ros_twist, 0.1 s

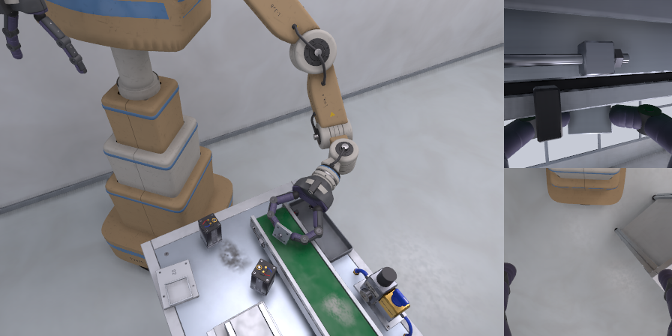R 283 24 1116, 0 0 -100, 0 100 0, 126, tips 0 -74 146, 0 74 147. L 374 550 871, 89 -39 -24, 40 91 0, 31, tips 0 25 130, 0 -22 131. Camera 720 560 1461, -64 -16 -75, -28 96 4

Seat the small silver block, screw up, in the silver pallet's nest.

right_twist: {linear: {x: 0.000, y: 0.000, z: 0.000}, angular: {x: 0.00, y: 0.00, z: 0.00}}
right_gripper: {position: 0.126}
right_thumb: {thumb_x: 0.000, thumb_y: 0.000, thumb_z: 0.000}
right_index: {index_x: 0.000, index_y: 0.000, index_z: 0.000}
left_twist: {linear: {x: -0.001, y: 0.000, z: -0.012}, angular: {x: 0.00, y: 0.00, z: 0.00}}
left_gripper: {position: 0.016}
left_thumb: {thumb_x: 0.000, thumb_y: 0.000, thumb_z: 0.000}
left_index: {index_x: 0.000, index_y: 0.000, index_z: 0.000}
